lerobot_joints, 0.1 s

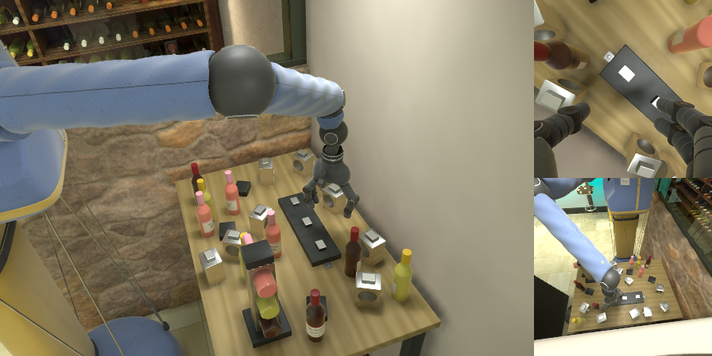R joints 96 26 -125 79 -60 11 15, 877 -224 163, -2 -1 -100, -63 78 1, 90, tips 0 -57 177, 15 56 178, -15 56 178. Torso joints 918. Base. Camera 464 -1070 1010, 20 77 -61, 95 -31 -8
{"j1.pos": 95.8, "j2.pos": 26.1, "j3.pos": -125.1, "j4.pos": 78.9, "j5.pos": -60.1, "j6.pos": 11.4, "j7.pos": 15.2, "grip.pos": 59, "thumb_x.pos": 0.0, "thumb_y.pos": -57.1, "thumb_z.pos": 176.6, "index_x.pos": 15.2, "index_y.pos": 55.6, "index_z.pos": 178.3, "middle_x.pos": -15.2, "middle_y.pos": 56.1, "middle_z.pos": 178.4, "t1.pos": 917.7, "forward.pos": 0.0, "left.pos": 0.0, "turn_left.pos": 0.0}

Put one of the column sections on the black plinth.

{"j1.pos": 94.3, "j2.pos": 26.5, "j3.pos": -124.9, "j4.pos": 72.9, "j5.pos": -59.8, "j6.pos": 12.7, "j7.pos": 18.8, "grip.pos": 60, "thumb_x.pos": 0.0, "thumb_y.pos": -57.4, "thumb_z.pos": 176.5, "index_x.pos": 15.2, "index_y.pos": 55.7, "index_z.pos": 178.2, "middle_x.pos": -15.2, "middle_y.pos": 56.5, "middle_z.pos": 178.4, "t1.pos": 917.7, "forward.pos": -0.1, "left.pos": 0.1, "turn_left.pos": 0.0}
